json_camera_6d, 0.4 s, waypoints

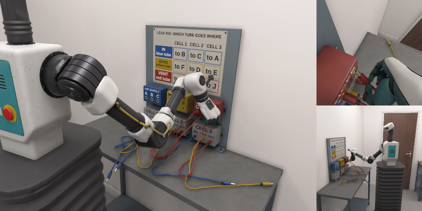R 234 76 1096, -4 66 75, 74 53 -42, 0, tips 18 36 106, 19 56 107, 6 45 63, -10 42 57, -22 42 52. Base. Camera 636, 1 -93 -36
{"arm": {"position": [0.234, 0.076, 1.096], "rotation": [0.674, -0.537, 0.508, 0.738, 0.530, -0.419], "gripper": 0.000, "thumb": [0.018, 0.036, 0.106], "index": [0.019, 0.056, 0.107], "middle": [0.006, 0.045, 0.063], "ring": [-0.010, 0.042, 0.057], "little": [-0.022, 0.042, 0.052]}, "base": [0.000, 0.000, 0.000]}

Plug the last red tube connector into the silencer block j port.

{"arm": {"position": [0.238, 0.071, 1.094], "rotation": [0.674, -0.535, 0.509, 0.737, 0.533, -0.415], "gripper": 0.000, "thumb": [0.018, 0.039, 0.105], "index": [0.019, 0.053, 0.105], "middle": [0.006, 0.045, 0.062], "ring": [-0.010, 0.044, 0.056], "little": [-0.021, 0.041, 0.051]}, "base": [0.000, 0.000, 0.000]}
